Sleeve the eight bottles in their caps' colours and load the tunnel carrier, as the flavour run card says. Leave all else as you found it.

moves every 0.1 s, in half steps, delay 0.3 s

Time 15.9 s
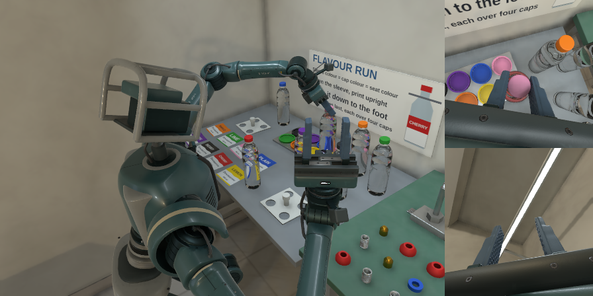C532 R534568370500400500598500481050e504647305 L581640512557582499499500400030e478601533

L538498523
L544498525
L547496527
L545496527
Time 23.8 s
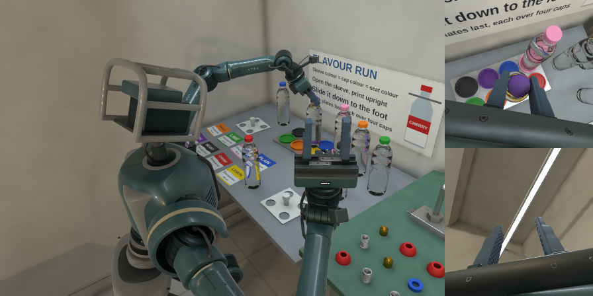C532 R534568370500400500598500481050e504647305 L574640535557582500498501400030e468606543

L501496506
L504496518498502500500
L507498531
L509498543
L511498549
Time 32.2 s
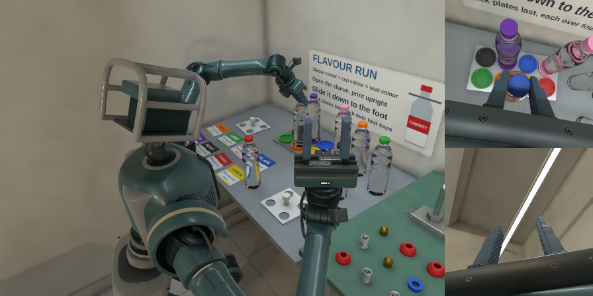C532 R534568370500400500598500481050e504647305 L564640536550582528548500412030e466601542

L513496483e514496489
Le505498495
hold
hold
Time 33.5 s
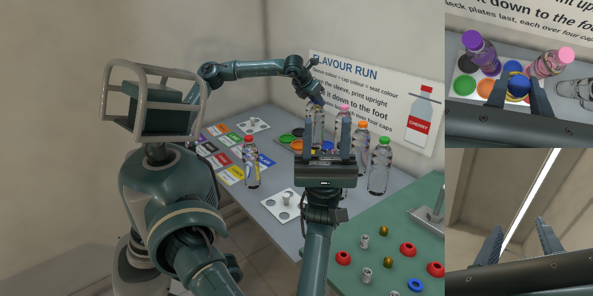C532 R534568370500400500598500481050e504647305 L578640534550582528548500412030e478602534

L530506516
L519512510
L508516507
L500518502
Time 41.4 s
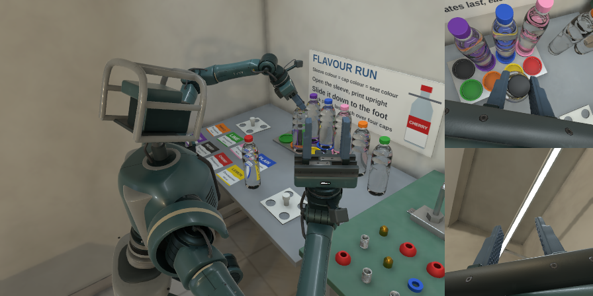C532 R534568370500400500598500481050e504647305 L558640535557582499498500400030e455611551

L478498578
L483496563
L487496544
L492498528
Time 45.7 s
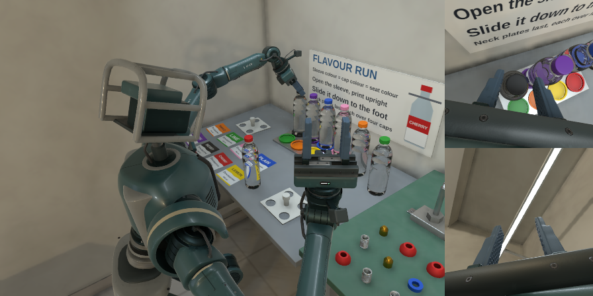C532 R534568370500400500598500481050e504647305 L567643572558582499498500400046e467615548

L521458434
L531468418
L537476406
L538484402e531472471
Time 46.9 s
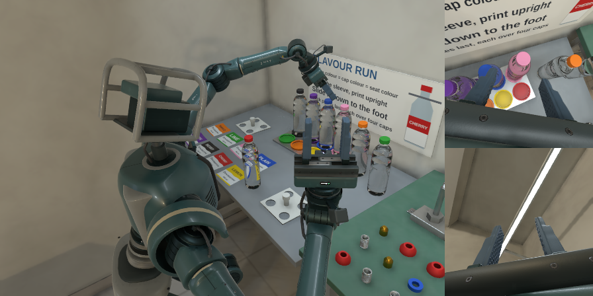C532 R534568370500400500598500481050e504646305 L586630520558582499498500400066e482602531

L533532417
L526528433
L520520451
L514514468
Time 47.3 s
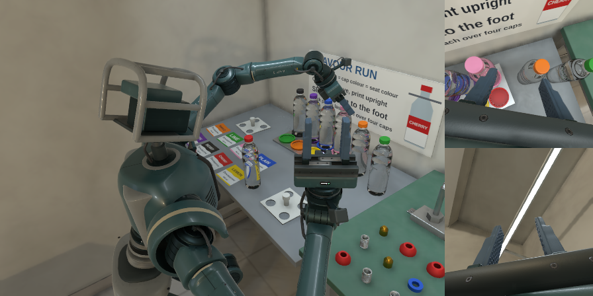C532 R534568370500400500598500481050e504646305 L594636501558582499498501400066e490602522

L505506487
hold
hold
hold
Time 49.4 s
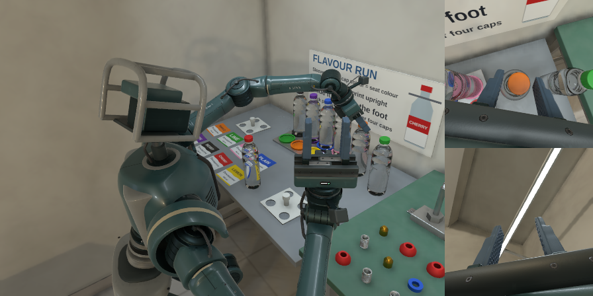C532 R534568370500400500598500481050e504646305 L605648492557582499498499400046e501611511

L500500500500500500460
L500500500500500500460
L500500500500500500460
L500500500500500500465
hold
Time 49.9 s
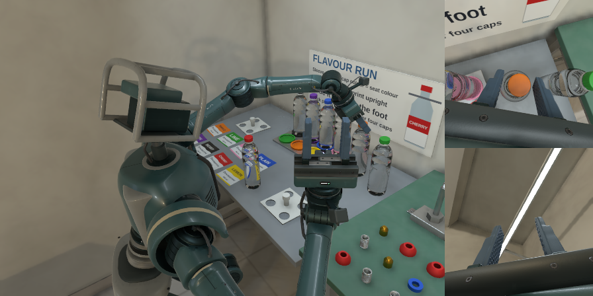C532 R534568370500400500598500481050e504646305 L605649493557582499498500400039e501611511

hold
L500498500
L500492500
L498482500
L494472501
L483466506
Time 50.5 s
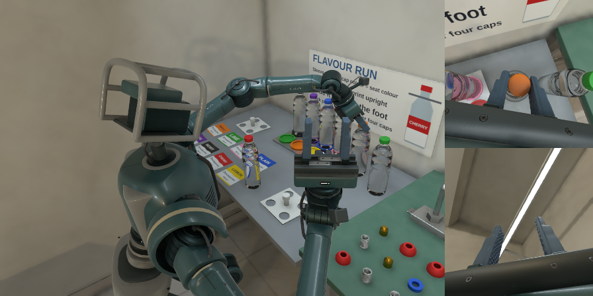C532 R534568370500400500598500481050e504646305 L605649493557582499498499400030e501611511

L466464515e471468529
L446470526e457460548
L429480532e443464566
L418488538e432476576
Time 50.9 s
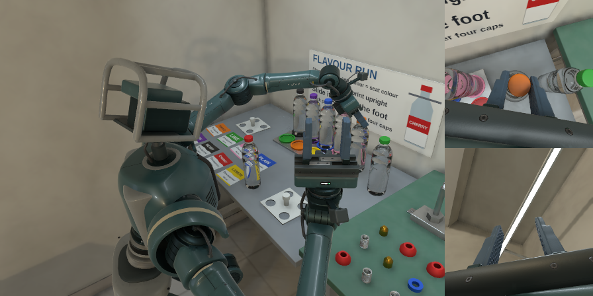C532 R535568370500400500598500481050e504647305 L601643494557582499498500400030e497607514

L413494543e426484575
L412496548
L415498553
L421498560
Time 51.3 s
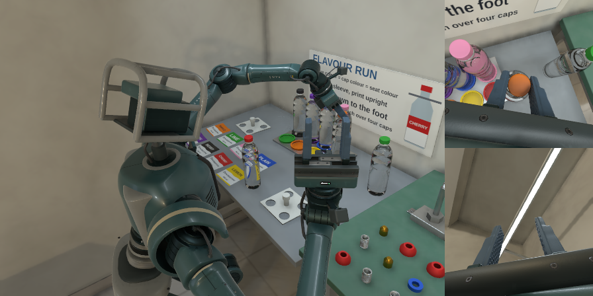C532 R534568370500400500598500481050e504647305 L584640502558582499498500400030e483601529

L426496565
L438496562
L451498558
L463498545
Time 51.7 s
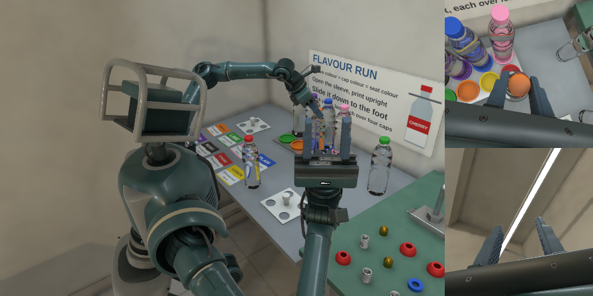C532 R534568370500400500598500481050e504647305 L566640514558582498498499400030e466603543

L476496532
L487496517
L495496507
hold
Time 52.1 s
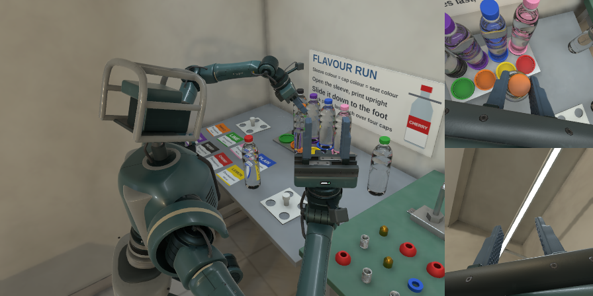C532 R534568370500400500598500481050e504647305 L558640524557582498498500400030e456607549

hold
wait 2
L502498508
L504498518
L507496531e500498500
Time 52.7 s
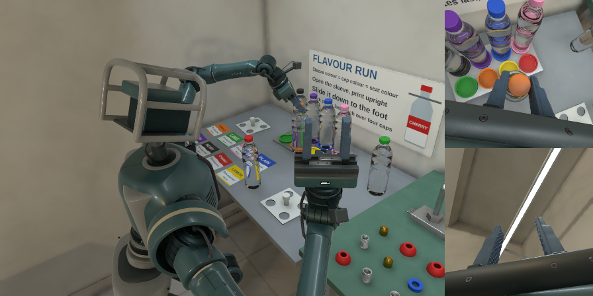C532 R534568370500400500598500481050e504647305 L557640525557582498498499400030e456607549

L509496541
L511496549502500500500
L511498553
L511498551
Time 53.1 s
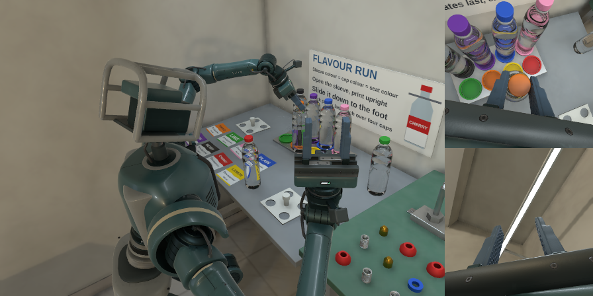C532 R534568370500400500598500481050e504646305 L559640532558582498498499400030e456608549

L509500543
L507506531
L504514520
L502516508
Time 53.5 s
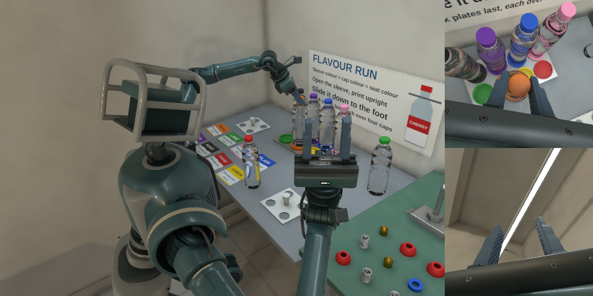C532 R534568370500400500598500481050e504647305 L561641543557582499498500400030e457610550

L498518502
L498518498
L498516498
L500510500
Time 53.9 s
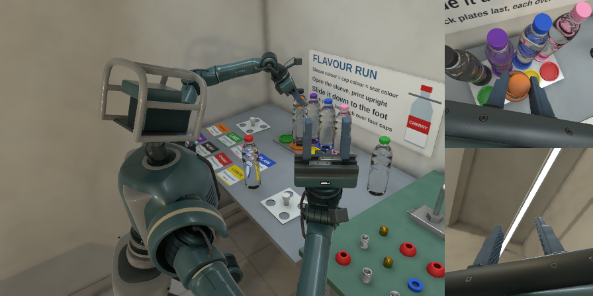C532 R534568370500400500598500481050e504646305 L562645546557582499498500400030e457612551

L500510500
hold
hold
L500506500500500502516
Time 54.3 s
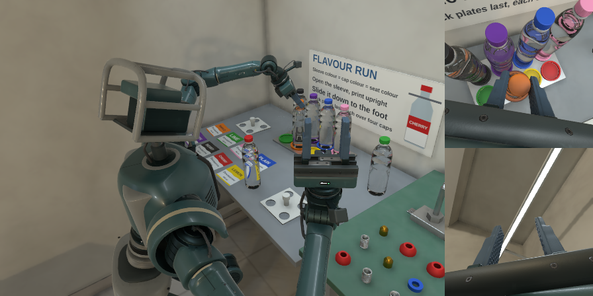C532 R534568370500400500598500481050e504646305 L562646545558582499498500400030e456612551

L500500500
L498490500
L494480499
L491468498
L489458494e492480493
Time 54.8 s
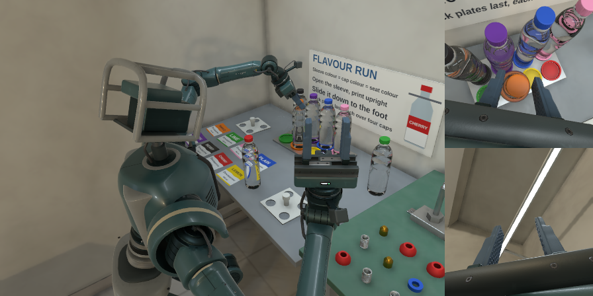C532 R534568370500400500598500481050e504647305 L562646545557582499498501400046e457612551

L485450479
L481452461500500500520
L479464439
L477482423
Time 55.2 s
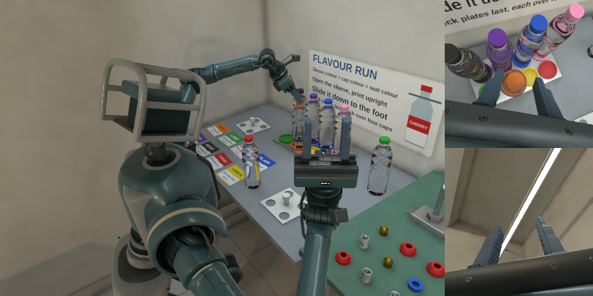C532 R534568370500400500598500481050e504647305 L559637543557582499498501400046e455609550

L477502413
L476518409
L478522419e501486494
L481522430e502484491
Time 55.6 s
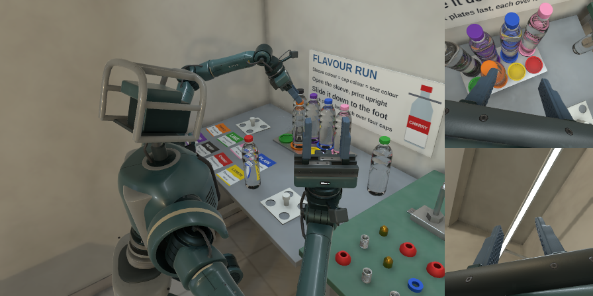C532 R534568370500400500598500481050e504647305 L554633527557582499498501400066e453605549

L487516450
L493510467
L497504484
hold
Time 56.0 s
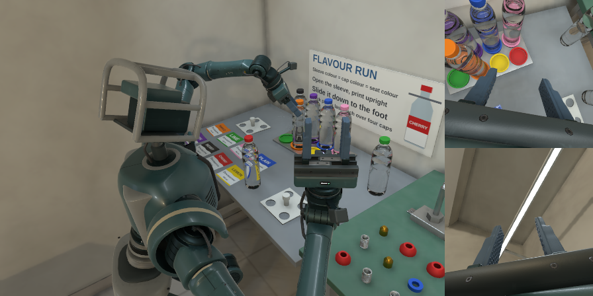C532 R534568370500400500598500481050e504647305 L551637512557582499498501400066e454602547

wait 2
B499498500
B499494500
B499488500
B498482500
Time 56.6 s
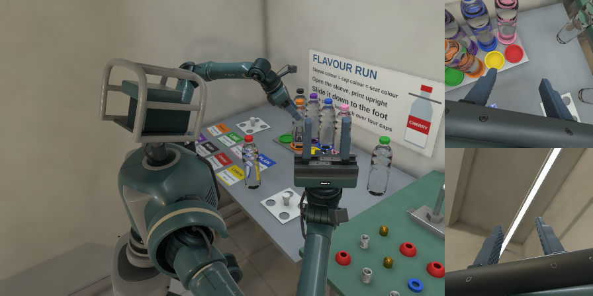C532 R534568370500400500598500481050e504647305 L550637510557582499498500400066e454602547

B497476500
B497471499
B497468499
B497467499
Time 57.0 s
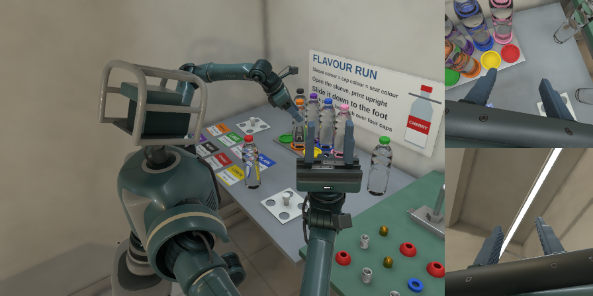C532 R535568364500400500598500481050e505647297 L551638504557582499498500400066e455602539

B496466500
B496466500
B496467500
B497470499
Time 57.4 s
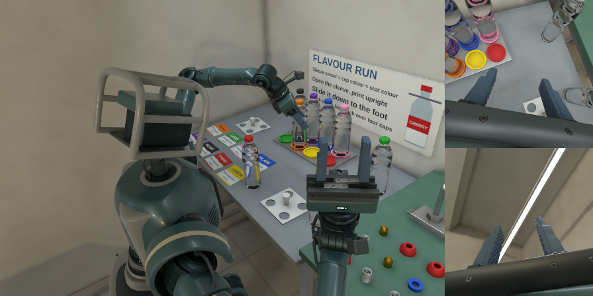C532 R537568350500400500598500480050e506647283 L553637489557582499498500400066e457602525

B497474499
B498479500
B499485500
B499491500
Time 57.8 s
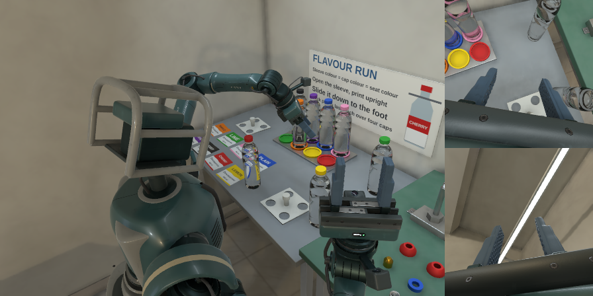C532 R539568335500400500598500480050e508647269 L555637475557582499497500400066e459602511

hold
hold
hold
hold
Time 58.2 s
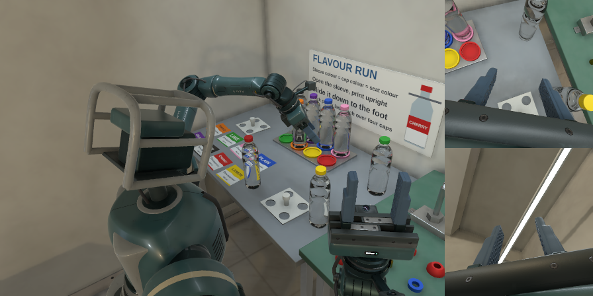C532 R540568329500400500598500480050e508647265 L556637469557582499497500400066e460602507

hold
hold
L498500490
L495498477
L489492459
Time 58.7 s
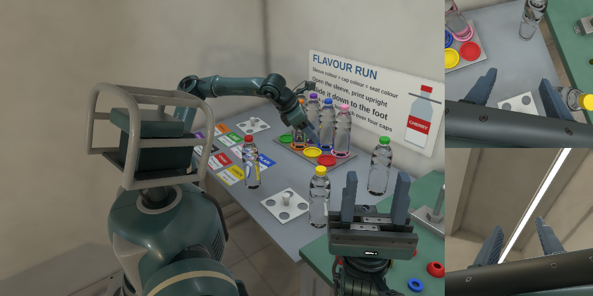C532 R539568330500400500598500480050e508647265 L556637470557582499497500400066e460602507

L486490444
L483488430
L481488420
L480496416e519462465
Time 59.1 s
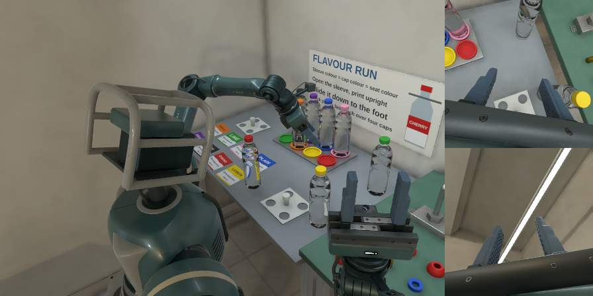C532 R539568330500400500598500480050e508647265 L554636463557582499497500400066e462599505

L481506420
L483516432
L486522444
L490522461500498500500
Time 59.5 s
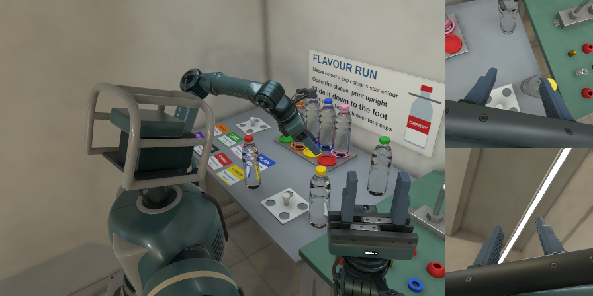C532 R539568330500400500598500480050e508647265 L550635446557582499498500400066e466592498

L495516477
L498510490
hold
L500500500
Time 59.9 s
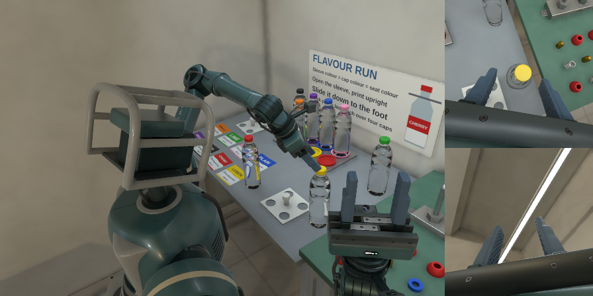C532 R539568330500400500598500480050e508647265 L547639435557582500498501400066e470589493

hold
hold
L504504499
L508510500500500500480
L515518501
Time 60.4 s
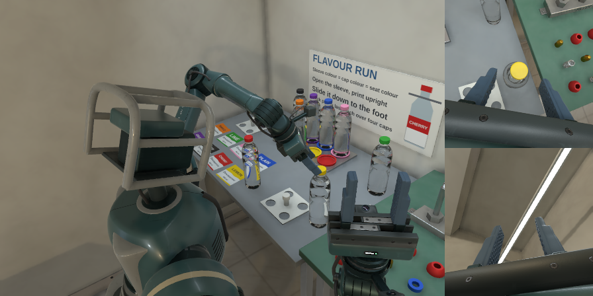C532 R539568330500400500598500480050e508647265 L547640434557582499498500400066e470589493

L518526500
L520528500498502498500
L520526500
L516520501500500500500
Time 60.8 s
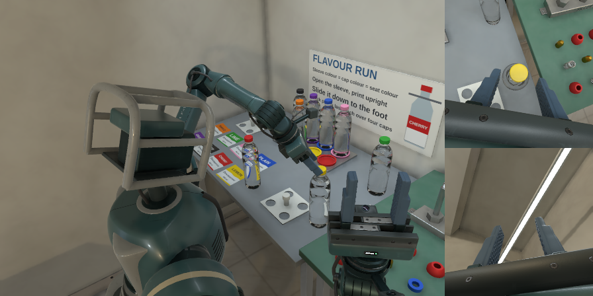C532 R539568330500400500598500480050e508647265 L550643434557582499498500400047e473590493

L512512499
L504506499
hold
hold
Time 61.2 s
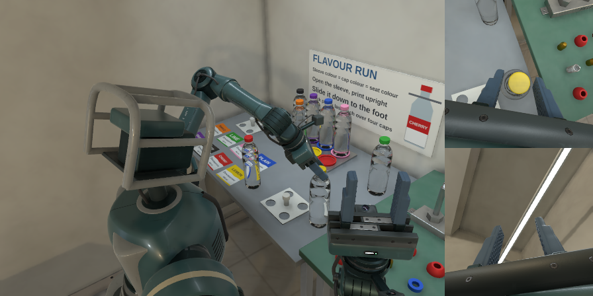C532 R539568330500400500598500480050e508647265 L554648434557582498498500400046e476592492

L500500500500500500460
L500500500500500500460
L500500500500500500460
L500500500500500500463
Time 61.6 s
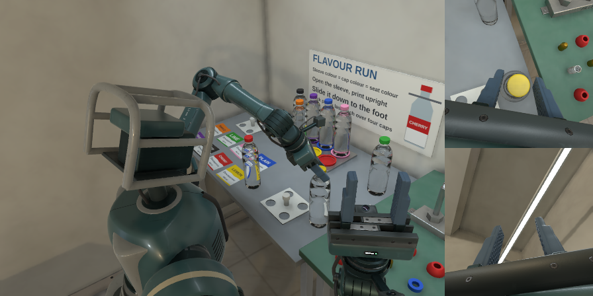C532 R539568330500400500598500480050e508647265 L554648434557582498498500400046e476592492

Le497494497
hold
L500498500
L500494500
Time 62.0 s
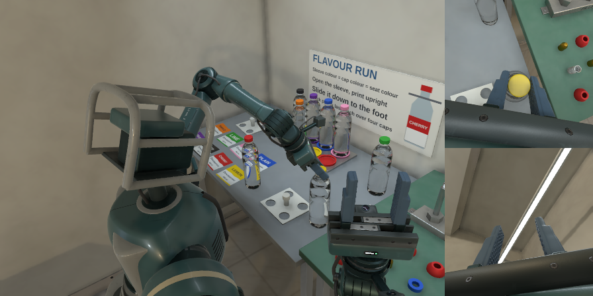C532 R539568330500400500598500480050e508647265 L554648434557582498498500400030e476592492

L500488500
L500478502
L502470508
L505466523
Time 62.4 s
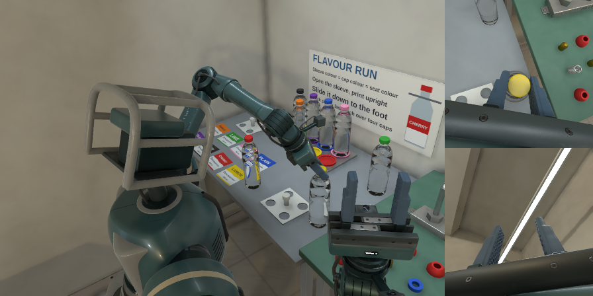C532 R539568330500400500598500480050e508647265 L554648434557582498498500400030e476592492

L506468540
L511476559
L515486570
L518492582e473526535
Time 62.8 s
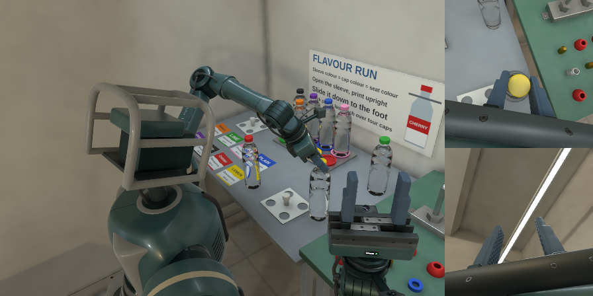C532 R539568330500400500598500480050e508647265 L555642439557582499498500400030e473592494

L517496588e470526533
L517498590e474530532
L517498590e477530527
L517498590e481528525
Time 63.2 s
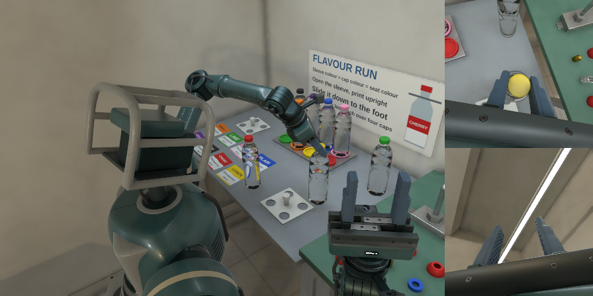C532 R539568330500400500598500480050e508647265 L558640456557582499498500400030e467598502

L517496590e484526520
L519496590e489522515
L519498590e492520512
L517496588e496518511
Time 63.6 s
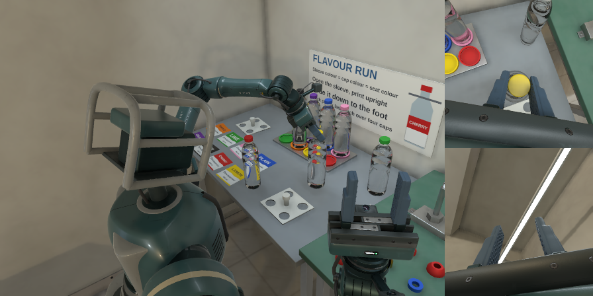C532 R539568330500400500598500480050e508647265 L562640474557582499498500400030e463603506

L516496584e500516508
L514496575e505514505
L513498561e504508501
L509496543
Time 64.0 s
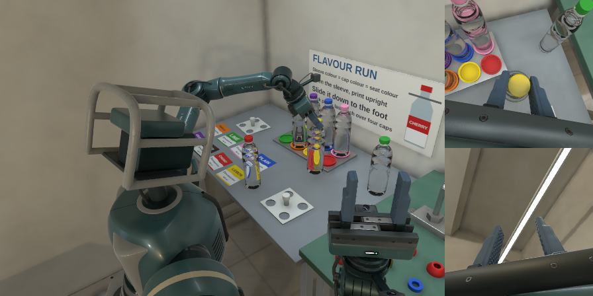C532 R539568330500400500598500480050e508647265 L566640497557582499498500400030e462608510

L505496525
L501496512
hold
hold
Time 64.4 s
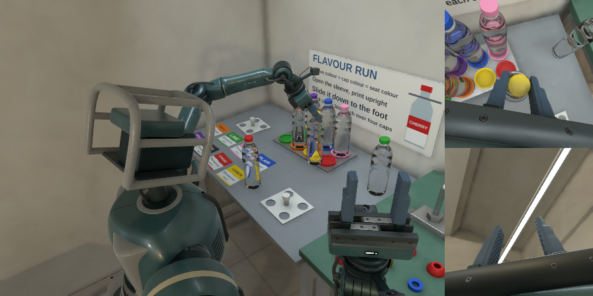C532 R539568330500400500598500480050e508647265 L568641507557582499498500400030e463610510

L500496498
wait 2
L502496508498502500500
L504496518
L505498532
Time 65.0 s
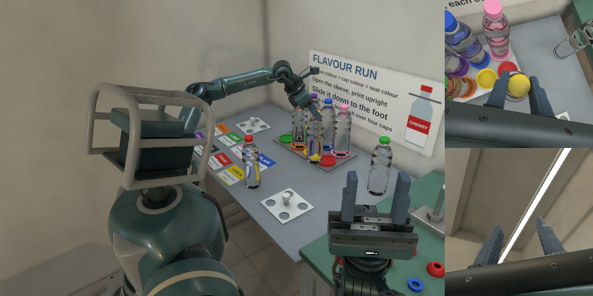C532 R539568330500400500598500480050e508647265 L568640507557582499498500400030e463610510

L507498543
L509496551
L511496553
L511498551
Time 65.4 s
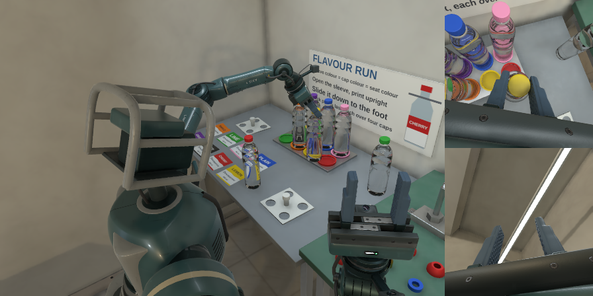C532 R539568330500400500598500480050e508647265 L569640514557582498497499400030e465611510

L509502549
L506506536
L505512523
L503516512
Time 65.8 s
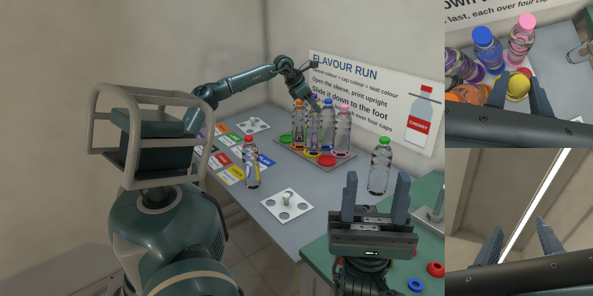C532 R539568330500400500598500480050e508647265 L572641526557582498497499400030e470613508

L500518502
L498518500
L498516500
L500512498
